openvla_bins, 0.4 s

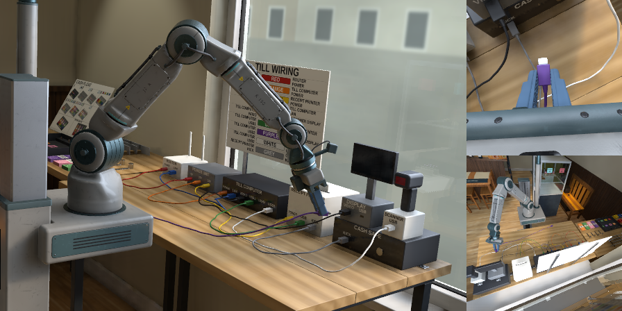R 233 143 1713, 37 89 27, 28 17 -95, 16. Base. Camera 1410, 7 -98 -19

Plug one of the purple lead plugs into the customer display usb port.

183 134 143 137 65 117 0 128 128 128
